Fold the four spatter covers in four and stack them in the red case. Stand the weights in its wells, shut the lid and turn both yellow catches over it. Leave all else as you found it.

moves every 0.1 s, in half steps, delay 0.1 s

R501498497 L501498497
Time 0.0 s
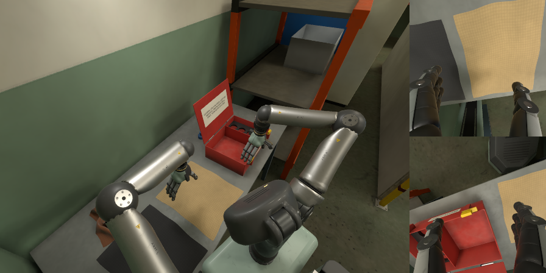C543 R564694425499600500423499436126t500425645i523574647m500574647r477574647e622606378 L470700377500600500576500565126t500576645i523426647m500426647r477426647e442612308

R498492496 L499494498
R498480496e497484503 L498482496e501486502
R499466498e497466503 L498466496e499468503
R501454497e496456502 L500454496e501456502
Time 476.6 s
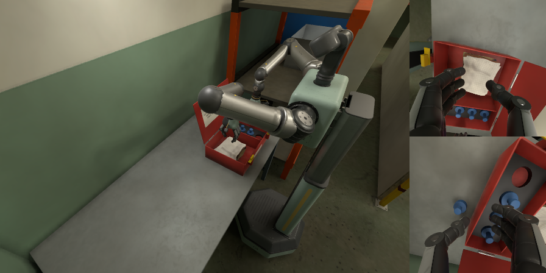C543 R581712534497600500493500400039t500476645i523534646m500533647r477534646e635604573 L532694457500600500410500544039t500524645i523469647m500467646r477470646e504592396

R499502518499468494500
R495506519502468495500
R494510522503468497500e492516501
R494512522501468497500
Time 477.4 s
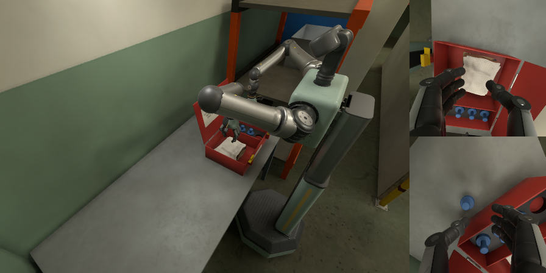C543 R579716545503600501541499409039t500476645i523534646m500533647r477534646e633607572 L532694457500600500410500544039t500524645i523469647m500467646r477470646e504591396

R494512522503466497500
R493512520501466497500
R493518520501468497500e494524502
R494526516503470497500
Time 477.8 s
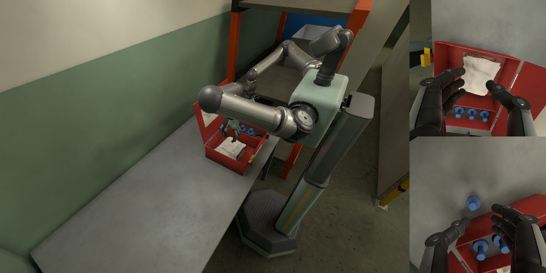C543 R577719550505600503563499422039t500476645i523534646m500533647r477534646e631609572 L532694457500600500410500544039t500524645i523469647m500467646r477470646e504591396

R494538507504474498500
R493544499502478499500e479536496
R497540497502484499500e489540500
R498528496502488499500e491530499
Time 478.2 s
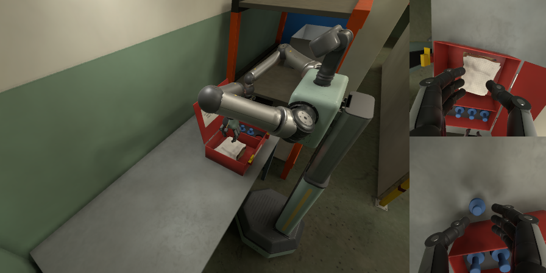C543 R576728551506600505576499435039t500476645i523534646m500533647r477534646e627616572 L532694457500600500410500544039t500524645i523469647m500467646r477470646e504592396

R499514498e493516499
R501506497e496504500
hold
hold
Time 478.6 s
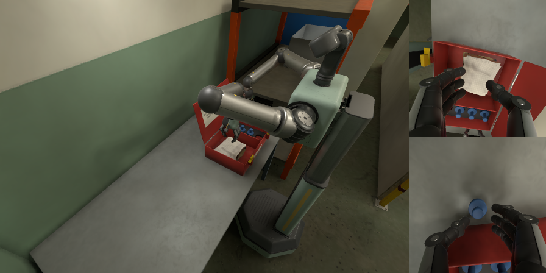C543 R575731551506600506579499438039t500476645i523534646m500533647r477534646e627618572 L532694457500600500410500544039t500524645i523469647m500467646r477470646e504591396

hold
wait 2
R502500499
R502504499
R502508499501500502500
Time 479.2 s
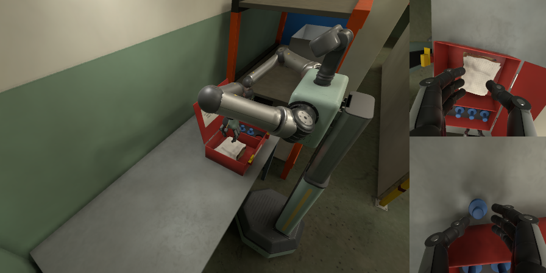C543 R576732551506600507579499438039t500476645i523534646m500533647r477534646e626618572 L532694457500600500410500544039t500524645i523469647m500467646r477470646e504591396

R503508501
R503508501
R503510501
R504510498
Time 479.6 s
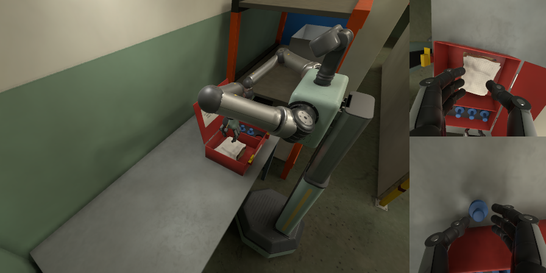C543 R576734552505600507579500438039t500476645i523534646m500533647r477534646e627620572 L532694457500600500410500544039t500524645i523469647m500467646r477470646e504591396

R504510498
R502508499
R499508498
R499510498
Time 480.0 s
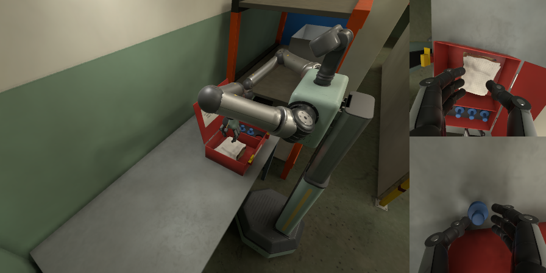C543 R576736552505600507579500438039t500476645i523534646m500533647r477534646e627621572 L532694457500600500410500544039t500524645i523469647m500467646r477470646e504591396

R502510499
R502510499
R501510497
R501510497
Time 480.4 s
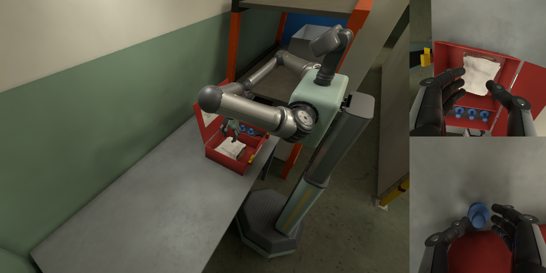C543 R576739552505600507579500438039t500476645i523534646m500533647r477534646e626623571 L532694457500600500410500544039t500524645i523469647m500467646r477470646e504591396

R501508497
R502506499
R502504499
R502502499
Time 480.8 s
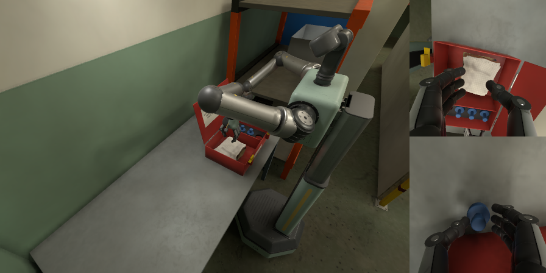C543 R576741552505600507579500438039t500476645i523534646m500533647r477534646e625624571 L532694457500600500410500544039t500524645i523469647m500467646r477470646e504591396

hold
hold
Rt500504500m500495500
Rt500512498m500496502
Rt500514497m500490498
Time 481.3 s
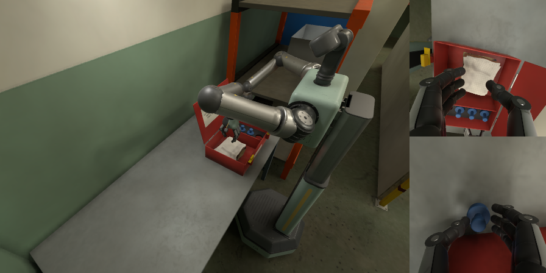C543 R576741552505600507579500438033t500479645i523534646m500530647r477534646e625624571 L532694457500600500410500544039t500524645i523469647m500467646r477470646e504591396

Rt500514496m500490498
Rt500514496m500490498
Rt500513495m500490497
Rt500512496m500490497
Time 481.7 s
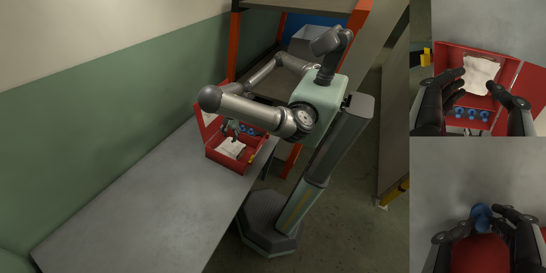C543 R576741552505600507579500438015t500491642i523534646m500523646r477534646e625624571 L532694457500600500410500544039t500524645i523469647m500467646r477470646e504591396

R501498497t500512496
Rt500512496
Rt500512496
Rt500512495
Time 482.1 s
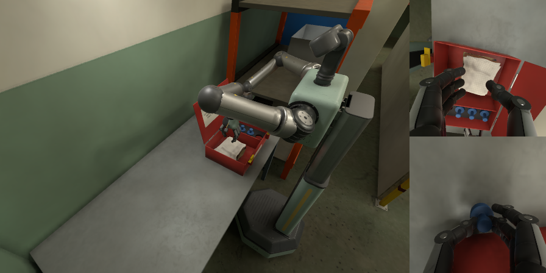C543 R576741552505600507579500438013t500494642i523534646m500525646r477534646e625624571 L532694457500600500410500544039t500524645i523469647m500467646r477470646e504591396

hold
hold
R503496497
hold
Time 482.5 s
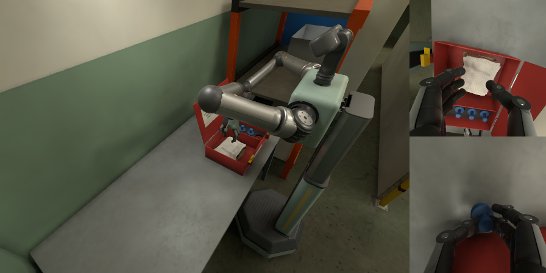C543 R576741552505600507579500438013t500496642i523534646m500526646r477534646e625624571 L532694457500600500410500544039t500524645i523469647m500467646r477470646e504591396

R502492499
R502488499
R500486500
R499486498
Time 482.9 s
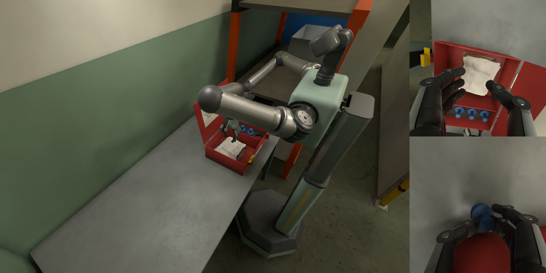C543 R576740552505600507579500438013t500496642i523534646m500527647r477534646e626623571 L532694457500600500410500544039t500524645i523469647m500467646r477470646e504591396

R501486497
R501484497
R501484497
hold
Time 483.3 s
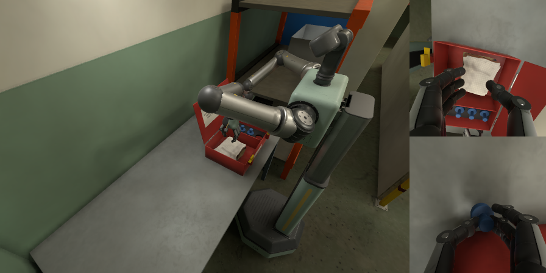C543 R576738552505600507579500438013t500496642i523534646m500527647r477534646e626622572 L532694457500600500410500544039t500524645i523469647m500467646r477470646e504591396

R502494499
hold
hold
hold
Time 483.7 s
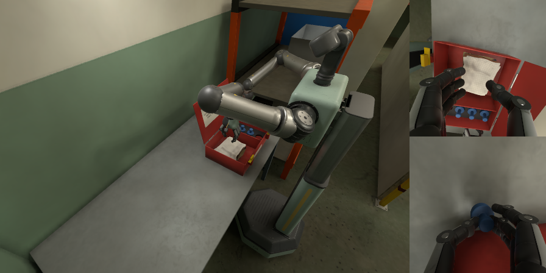C543 R576738552505600507579500438013t500496642i523534646m500527647r477534646e627622572 L532694457500600500410500544039t500524645i523469647m500467646r477470646e504591396

hold
R501490497 L501494497
R501480497e495480498 L501482497e500488500
R501464497e493464499 L501466497e501470502
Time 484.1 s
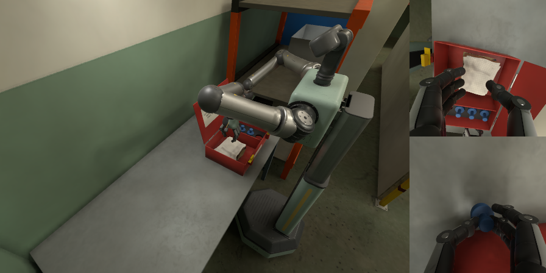C543 R576736552505600507579500438013t500496642i523534646m500527647r477534646e627620572 L532692457500600500410500544039t500524645i523469647m500467646r477470646e504590396

R499450498e496454500 L503454497e501458502
R501442497e500452500 L503446497e502454499
R501448497e498456501 L501452497e500458500
R501452497e497458499 L501458497e499460503
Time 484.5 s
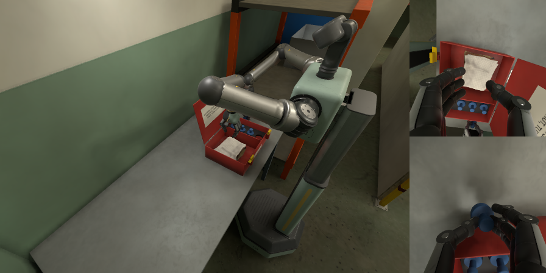C543 R576725552505600507579500438013t500496642i523534646m500527647r477534646e627610572 L532682457500600500410500544039t500524645i523469647m500467646r477470646e505580395

R501452497e496456500 L502456499e499458503
R501454497e496456500 L502458499e499460503
R501464497e495464498 L503466497e498466505
R501478497e492478497 L503480497e498478505
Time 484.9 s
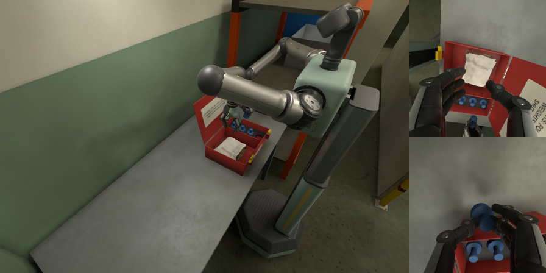C543 R576717552505600507579500438013t500496642i523534646m500527647r477534646e626601572 L532673457500600500410500544039t500524645i523469647m500467646r477470646e504571395

hold
hold
hold
R502494499 L501498497
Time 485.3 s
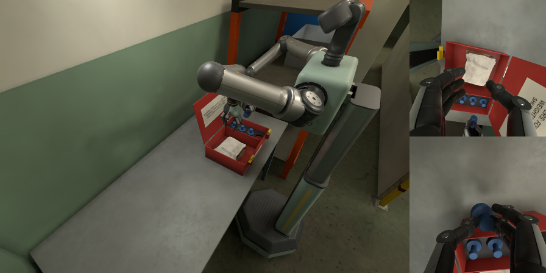C543 R576716552505600507579500438013t500496642i523534646m500527647r477534646e626600572 L532673457500600500410500544039t500524645i523469647m500467646r477470646e504570396

hold
R506488493500504500500
R511480489500510500500
R514470483500518500500
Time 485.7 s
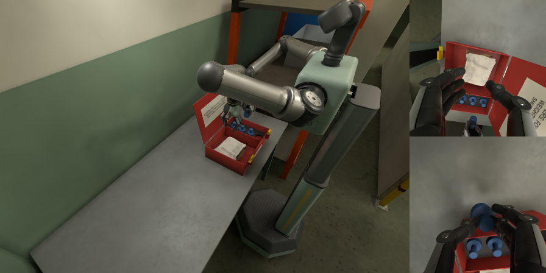C543 R577715551505600507577500436013t500496642i523534646m500527647r477534646e627600572 L532673457500600500410500544039t500524645i523469647m500467646r477470646e504570396

R518464477500524500500
R521464472500526500500
R520470470499530498500
R515478470497530499500
